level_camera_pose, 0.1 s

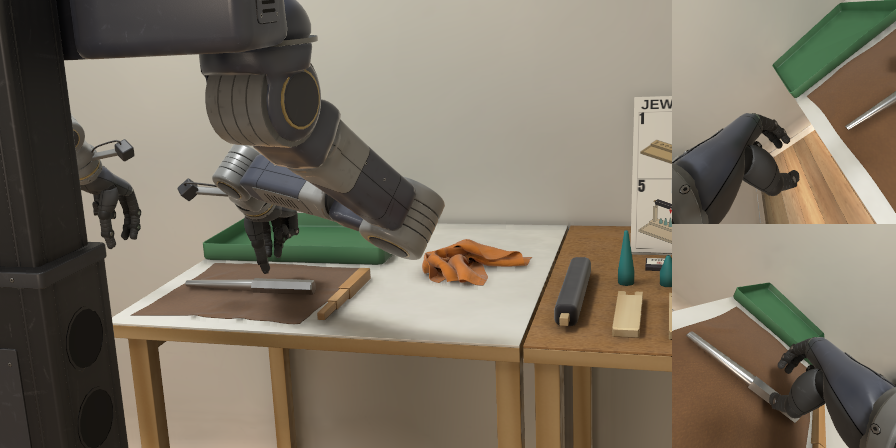R -144 438 1589, 5 98 20, 19 -21 96, 38, tips 15 20 125, 23 74 125, 7 74 125, -10 40 66, -21 39 59. L -409 400 1652, 0 100 0, -33 0 -94, 43, tips 15 -18 124, 24 -76 125, 6 -76 125, -10 -40 66, -21 -39 60. Base. Camera 1281, -2 24 97, 100 7 0
R464610647505598520519479596038t500500500i500500500m500500500r500500500l500500500 L398600663500600500467500406043t500500500i500500500m500500500r500500500l500500500 B500500500

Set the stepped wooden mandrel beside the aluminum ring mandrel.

R467608647502598520504480598040t500499500 Li500501500r500500499
